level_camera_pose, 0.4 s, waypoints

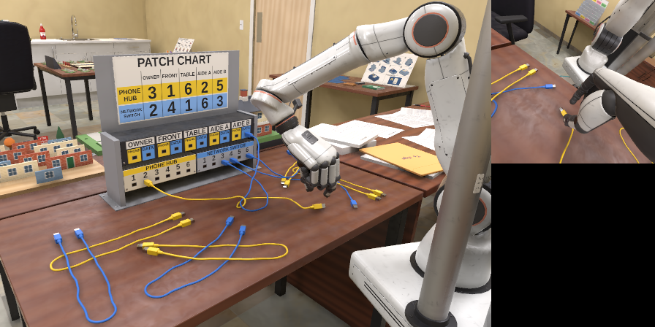R 216 439 973, 12 98 15, 78 0 -63, 16, tips 21 40 177, 22 93 179, 9 62 105, -14 57 94, -31 55 85. Base. Camera 508, 1 36 93, 100 -2 0
R554610493512598515578500437016t500500500i500500500m500500500r500500500l500500500 B500500500

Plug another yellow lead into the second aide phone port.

R552603503505598519597499475009t500506500i500494500r500501500
